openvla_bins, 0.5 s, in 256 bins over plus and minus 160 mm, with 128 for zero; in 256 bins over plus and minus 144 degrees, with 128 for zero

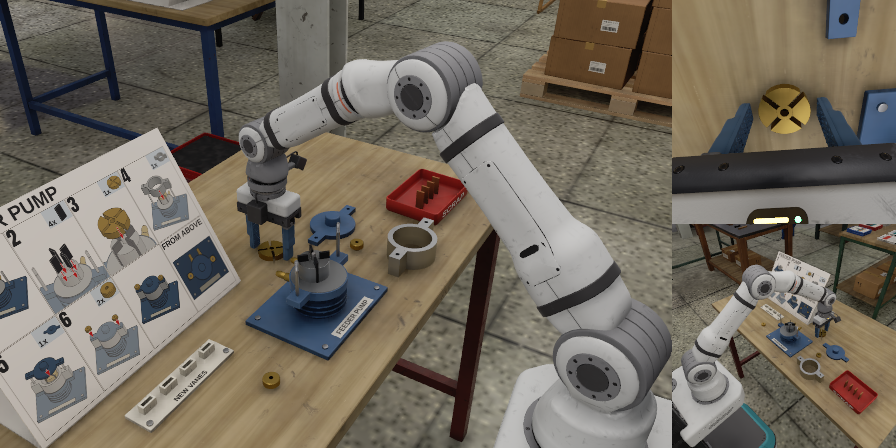R -122 43 1235, 0 84 55, 86 28 -43, 66. Camera 725, 0 -84 -55

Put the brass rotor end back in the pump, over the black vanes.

128 129 129 128 128 128 60
